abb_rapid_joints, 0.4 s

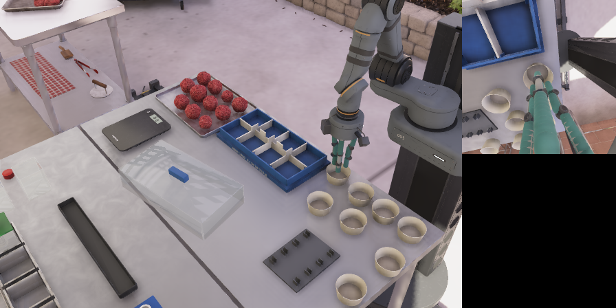R joints 83 -90 18 146 -5 18 62, 297 -131 63, 0 0 -100, -87 -50 0, 26. Torso joints 784. Base. Camera 1218 541 1092, -44 -60 -66, -78 62 -5
MoveAbsJ [83.3,-89.8,18.3,145.9,-4.7,18.5,62.1], vmax, fine, tool0;
g_MoveTo 26.1;
Set_torso [784.0];
Set_base [0.0,0.0,0.0];

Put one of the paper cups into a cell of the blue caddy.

MoveAbsJ [83.2,-89.7,18.7,145.7,-4.5,18.3,61.9], vmax, fine, tool0;
